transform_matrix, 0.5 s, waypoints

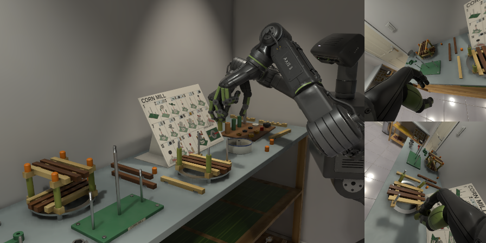R 442 -117 186, 0 1 -100, 77 64 1, 6, tips 15 34 124, 23 49 124, 6 60 126, -10 43 56, -22 42 51. L 383 285 310, -1 1 -100, -100 -10 0, 33, tips 15 -23 125, 24 -71 125, 6 -71 125, -10 -40 66, -22 -39 59. Base. Camera 360 1260 545, 16 -95 -26, -99 -16 -2
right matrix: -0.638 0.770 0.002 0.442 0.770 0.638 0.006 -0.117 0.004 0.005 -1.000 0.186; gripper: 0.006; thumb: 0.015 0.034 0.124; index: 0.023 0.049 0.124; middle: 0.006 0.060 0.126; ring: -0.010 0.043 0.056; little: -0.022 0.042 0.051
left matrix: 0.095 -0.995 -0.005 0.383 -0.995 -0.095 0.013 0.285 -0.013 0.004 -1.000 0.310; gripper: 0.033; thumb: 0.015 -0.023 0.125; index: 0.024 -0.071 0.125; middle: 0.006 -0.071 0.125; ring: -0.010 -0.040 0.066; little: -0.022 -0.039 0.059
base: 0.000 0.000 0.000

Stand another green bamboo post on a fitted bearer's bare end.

right matrix: -0.638 0.770 0.000 0.445 0.770 0.638 0.000 -0.113 0.000 0.000 -1.000 0.185; gripper: 0.000; thumb: 0.015 0.042 0.122; index: 0.023 0.048 0.124; middle: 0.006 0.052 0.122; ring: -0.011 0.043 0.056
left matrix: 0.095 -0.995 -0.008 0.386 -0.995 -0.095 0.006 0.289 -0.006 0.007 -1.000 0.307; thumb: 0.015 -0.022 0.125; little: -0.021 -0.039 0.059
base: 0.000 0.001 0.000
